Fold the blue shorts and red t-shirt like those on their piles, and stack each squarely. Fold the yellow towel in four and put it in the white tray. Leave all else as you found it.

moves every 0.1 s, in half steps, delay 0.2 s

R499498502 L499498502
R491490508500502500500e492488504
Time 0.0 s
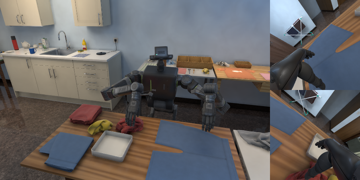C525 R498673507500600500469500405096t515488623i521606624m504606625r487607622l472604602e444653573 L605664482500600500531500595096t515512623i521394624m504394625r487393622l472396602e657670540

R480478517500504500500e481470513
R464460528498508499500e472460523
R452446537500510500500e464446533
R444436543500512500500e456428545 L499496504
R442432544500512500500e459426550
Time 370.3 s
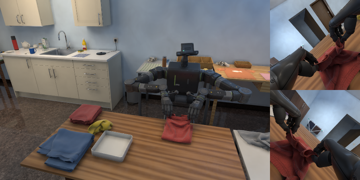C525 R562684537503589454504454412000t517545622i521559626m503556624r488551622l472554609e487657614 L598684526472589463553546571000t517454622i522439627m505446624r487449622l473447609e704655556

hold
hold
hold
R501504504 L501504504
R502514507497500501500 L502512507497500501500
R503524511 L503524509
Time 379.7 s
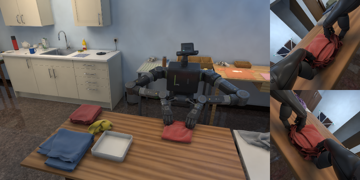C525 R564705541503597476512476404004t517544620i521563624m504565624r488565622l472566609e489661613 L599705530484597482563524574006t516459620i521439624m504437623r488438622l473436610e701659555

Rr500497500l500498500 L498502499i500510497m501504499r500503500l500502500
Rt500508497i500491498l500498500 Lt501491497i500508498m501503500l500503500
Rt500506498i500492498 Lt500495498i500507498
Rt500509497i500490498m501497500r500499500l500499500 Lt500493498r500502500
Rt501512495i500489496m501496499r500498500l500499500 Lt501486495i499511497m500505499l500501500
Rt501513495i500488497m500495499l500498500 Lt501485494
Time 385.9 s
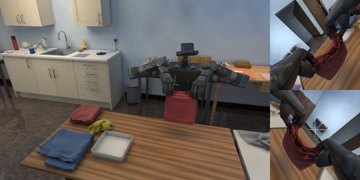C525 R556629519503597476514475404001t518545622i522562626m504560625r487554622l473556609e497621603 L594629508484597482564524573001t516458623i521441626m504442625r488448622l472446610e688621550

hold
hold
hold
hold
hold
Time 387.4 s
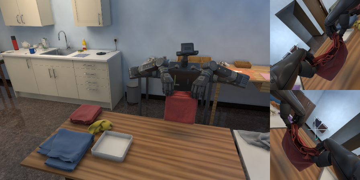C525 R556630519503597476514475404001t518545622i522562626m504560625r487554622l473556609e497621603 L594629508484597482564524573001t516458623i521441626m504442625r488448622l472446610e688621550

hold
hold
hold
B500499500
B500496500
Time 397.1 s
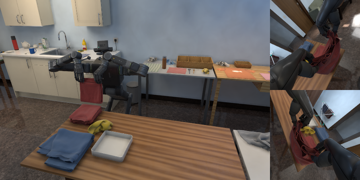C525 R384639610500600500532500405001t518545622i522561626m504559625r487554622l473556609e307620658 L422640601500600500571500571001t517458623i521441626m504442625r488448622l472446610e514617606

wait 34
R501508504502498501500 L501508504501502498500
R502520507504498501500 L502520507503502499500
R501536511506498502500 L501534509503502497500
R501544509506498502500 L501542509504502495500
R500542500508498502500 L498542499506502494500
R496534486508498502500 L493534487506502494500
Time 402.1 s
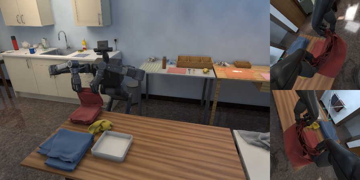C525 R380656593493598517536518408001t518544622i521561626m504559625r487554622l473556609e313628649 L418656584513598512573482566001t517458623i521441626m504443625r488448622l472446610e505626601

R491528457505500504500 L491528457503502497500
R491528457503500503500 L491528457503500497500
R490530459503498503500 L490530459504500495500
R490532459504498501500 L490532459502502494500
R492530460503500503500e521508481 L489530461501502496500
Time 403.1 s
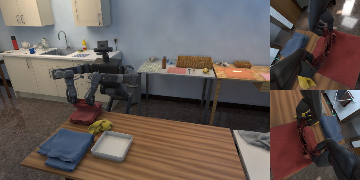C525 R375671572489596525537528411001t518544622i522561626m504559625r487554622l473556609e322634640 L413671563520596517573473563001t517458623i521441626m504443625r488448622l472446610e493633597

L501496503500500500500
hold
L502498501
hold
hold
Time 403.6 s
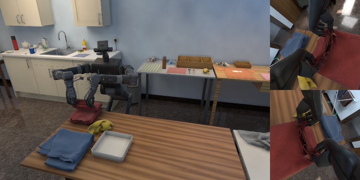C525 R375672571489596525537527411001t518544622i522561626m504559625r487554622l473556609e322634640 L413672562521596518573473563001t517458623i521441626m504443625r488448622l472446610e492633597

R499502497502500501500 L501504498
R498508493 L498510493501502498500
R496518486504500501500 L496518486503502497500
R495524482504498501500 L493522481504502495500
R494528479506498502500 L494526479
R494526479505498504500 L494526479501502496500
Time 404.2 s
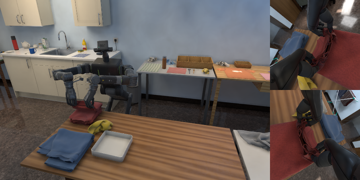C525 R374675569489596527537529412001t518544622i522561626m504559625r487554622l473556609e324636638 L412675560522596519573471562001t517458623i521441626m504443625r488448622l472446610e489635596

R493526481505498504500 L495526482503502497500
R495526482505498504500 L495526482504502495500e471506497
R495530482505498504500 L495528482504502495500e471506499
R497528482505498504500 L495528482504502495500
R496522486 L498522487504502495500
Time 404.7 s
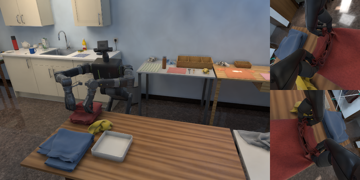C525 R373682563486594532538535414001t518544622i522561626m504559625r487554622l473556609e329639634 L410682554526594522573466560001t517458623i521441625m504443625r488448622l472446610e483637596

R499516491502498501500 L499518491
R497508497
R500502500
hold
hold
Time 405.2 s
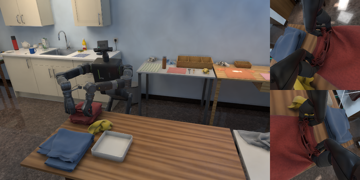C525 R372687561485593534539537416001t518544622i522561626m504559625r487554622l473556609e332640633 L410687552529593524573463558001t517458623i521441625m504443625r488448622l472446610e479638596

hold
R500504500 L502504501
R498508499 L501508498
L501508498
hold
hold
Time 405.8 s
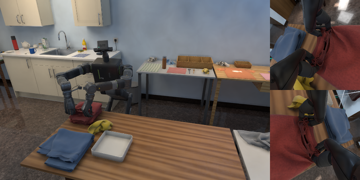C525 R372688560485593534539537416001t518544622i522561626m504559625r487554622l473556609e333641632 L410688551529593524572463558001t517458623i521441625m504443625r488448622l472446610e479639596

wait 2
R495498496t499514493i499486495m500496498r500501500l500501500 L504498495t501483492i499513495m500505497r500499500l500499500
R492496491498500499500t498502498i499494497m500501499r500507500l499507500 L506496489497502501500t499496498i499504498m500499499r500493500l500493500
R492494493t497487501i499504499m500507500r500511500l500509500 L505496491t498511501i500494499m500491500r500487500l500488500
Rt497482502i500507500m500509501r500509499l500512500 L503496497497500501500t498517502i500491500m500489501r500489500l500487500
Rt497481502i500508500m500508501r500509500 Lt498518502i500491500m500490501r500491500l501491500
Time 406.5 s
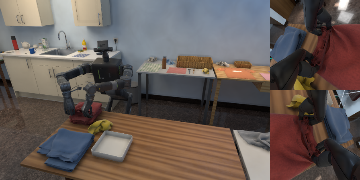C525 R371688559485593533539537415003t518543622i521561625m504560624r487558622l472559609e333641632 L410688549528593523573464558003t517459623i521440625m504442625r488444622l472442610e479639596

R501498503t498488502i500505501l500506500 Lt499511501m500496500r500494500l500494500
Rt499496501 Lt500503500i500499500
Ri500500501
Rt500502500i500499500
L499498504t500499500
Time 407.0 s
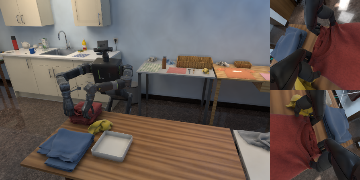C525 R370687559485593533539536415029t515525625i521569626m504569625r487568622l472570609e333641632 L410687549528593522573464558029t515475624i521431625m504432625r488431622l472430610e479639596

hold
hold
L499498502
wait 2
R497494497496502499500t500499500i500501500m500501500r500501500l500502500 L501494496499498502500t500501500i500499500m500499500r500499500l500498500
R492490491494502498500t500497500i500502500m500502500r500503500l500503500 L504490489497498503500t500503500i500497500m500497500r500497500l500496500
R486486485492502498500t500496500i500503500m500503500r500504500l500504500 L506486481494498506500
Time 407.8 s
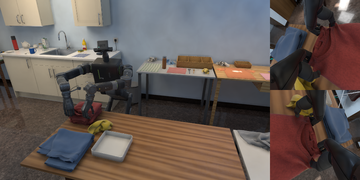C525 R370687558485593532539536415028t515525624i521568626m504569625r487569622l472571609e333641632 L410687549528594522573465559028t515475624i521431625m504432625r488431622l472429610e479639596

R483482482490504497500t500498500m500502500r500502500l500502500 L508482475493496508500m500497500
R479476481487506494500t500496500i500504500m500504500r500503500l500503500 L513476473492494512500t500503500i500497500m500497500r500497500l500497500
R476470484483508493500t500498500i500502500m500502500l500501500 L515470473489492513500
R468460488480512491500t500496500i500504500m500504500r500504500l500504500 L522460476484488516500t500504500i500496500m500497500r500496500l500497500
R466452494475514492500t501498500i500502500m500501500r500502500l500502500e455488528 L527450481481486519500i500498500
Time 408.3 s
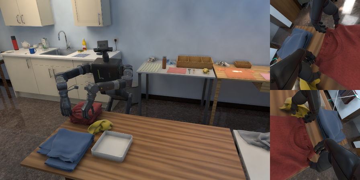C525 R366683553490597524536526411038t514521625i521573626m504573625r487573622l472575609e330640634 L412683542519597517573474563037t515479624i521427625m504427625r488426622l472424610e483638596

R467446506473514492500t501497500i500503500m500503500r500503500l500503500 L532446491479486521500t500503500i500498500m500497500r500497500l501498500e569486507
R473444519473512492500 L534444505479488519500
R478440535473508492500 L535442522481492519500i500499500
R486442544475506492500 L533444534482494517500
R491452543481504494500 L529454534485496514500
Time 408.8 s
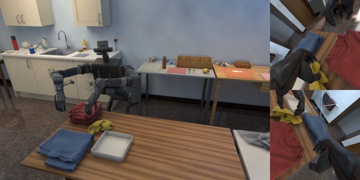C525 R359670554499600503528503404044t515518624i521576626m504577625r487577622l472578609e316638644 L418670540502600502568498573044t515482624i521424625m504423625r488423622l473421610e500635598

R494466532487504496500 L521464526489496509500
R496482518492502498500 L510482514496498505500
L503494505499500502500
L499498502
hold
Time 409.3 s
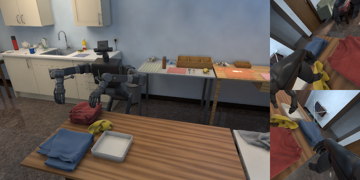C525 R357663561502600491525491404044t515517624i521576626m504577625r487577622l472579609e309637652 L423663545494600493566509575044t515483624i521424625m504423625r488423622l473421610e510635601

hold
hold
L501498503
hold
R499498502
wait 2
B500501500
B500507500
R501496503 B500517499
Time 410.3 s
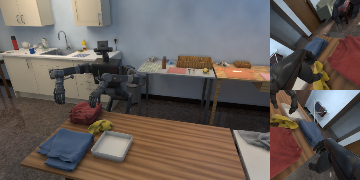C525 R357663561502600491525491404044t515517624i521576626m504577625r487577622l472579609e309637652 L423663545494600494566509575044t515483624i521424625m504423625r488423622l473421610e510635601

R506496502 B500527499
B501536499
B501543499
B501550498
B500556497
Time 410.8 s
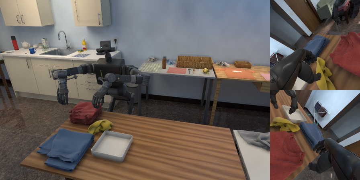C525 R369663558502600491525491404044t515517624i521576626m504577625r487577622l472579609e323637648 L434663542494600493566509574044t515483624i521424625m504423625r488423622l473421610e525635597

B500561497
B501566498
B501569498
B501570497
B501570497
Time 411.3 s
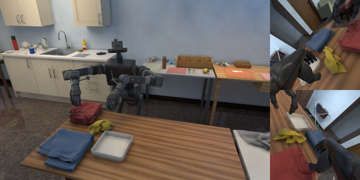C525 R398663550502600491524491403044t515517624i521576626m504577625r487577622l472579609e354637641 L463663534494600493567509574044t515483624i521424625m504423625r488423622l473421610e555635588

B501570498
B501567498
B501564498
B500559498
B500554498
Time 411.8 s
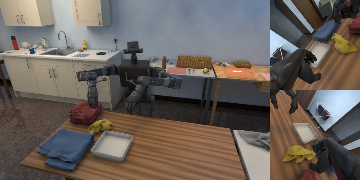C525 R432663541501600491523491403044t515517624i521576626m504577625r487577622l472579609e388637633 L497663524494600494568509573044t515483624i521424625m504423625r488423622l473421610e588635578

B501547498
B501540498
B500532498
B500522499
B500513500
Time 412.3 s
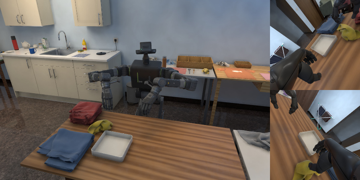C525 R456663535501600492522491403044t515517624i521576626m504577625r487577622l472579609e410637627 L521663517494600494568509573044t515483624i521424625m504423625r488423622l473421610e610635571

hold
hold
hold
hold
hold
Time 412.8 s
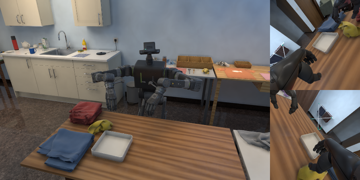C525 R459663534502600491522491403044t515517624i521576626m504577625r487577622l472579609e414637626 L524663516494600494568509573044t515483624i521424625m504423625r488423622l473421610e613635570

R496508511500506500500m500499500r500499500
R487522521500514500500t500501500i500499500l500499500
R475540534500522500500
R470550543500528500500r500499500
R467556546500532500500t500501500i500499500m500499500l500499500
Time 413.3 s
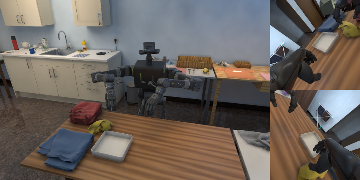C525 R458666536501600491516491402043t515518624i521576626m504576625r487576622l472578609e411639630 L525663516494600494568509573044t515483624i521424625m504423625r488423622l473421610e614635570

R468556547498534499500t500502500i500498500m500498500r500498500l500499500
R468554547498532499500t500505500i500497500m500499500
R468556547500532500500t500502500i500498500m500498500l500499500
R470556541502528501500m500499500
R477556533500524500500e491516522
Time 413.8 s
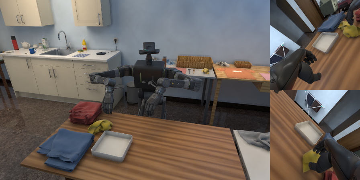C525 R450680547499600490489490401038t516521625i521573626m504574625r487574622l472577609e405645640 L524663516494600494568509573044t515483624i521424625m504423625r488423622l473421610e614635570

R487554521500516500500
R494550513
R499540504
R501530503
R502516501
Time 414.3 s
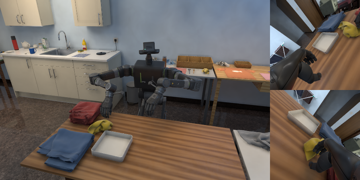C525 R445694553498600491474491404037t515521625i521573626m504573625r487574622l472576609e403650644 L524663516494600494568509573044t515483624i521424625m504423625r488423622l473421610e613635570

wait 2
R501496503
hold
R502500501r500499500l500499500
R500504500
R501512498i500499500m500499500
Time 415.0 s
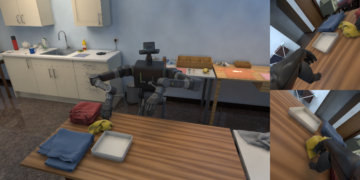C525 R445697553498600491474491404037t515521625i521573626m504573625r487574622l472576609e404651644 L524663516494600494568509573044t515483624i521424625m504423625r488423622l473421610e613635570

R499520497
R499524497502500501500t500502500i500498500r500496500l500496500
R499526497t500501500i500499500m500499500r500499500l500499500
R501522498m500499500r500499500l500499500
R501518498501500498500
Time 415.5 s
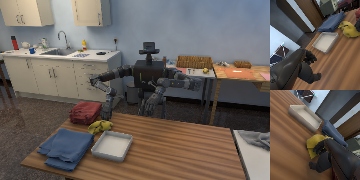C525 R445702552497600492474491404036t515522625i521571626m504573625r487572622l472574609e404653644 L524663516494600494568509573044t515483624i521424625m504423625r488423622l473421610e613635570

R500510500
hold
Rt499501500
hold
hold
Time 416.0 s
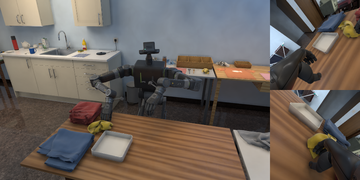C525 R445705552498600492474492404035t515522625i521571626m504571625r487572622l472574609e405654644 L525663516494600494568509573044t515483624i521424625m504423625r488423622l473421610e613635570

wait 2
R500504500t499502500i500499500m500499501r500498500l501499500
R501504498499500502500t500504499i500498499m500499500r500495500l501495500
R499504497t501512498i500494499m500498500r500494500l500494500
R499504497497500501500t501517496i500492498m500497499l500495500
R499504497t502521495i500489498m500496499l500497500
R501502498497500501500i500491498m500496499r500497500l500497500
R501500498497500501500t501512496i500491498m500495499r500497500l500497500
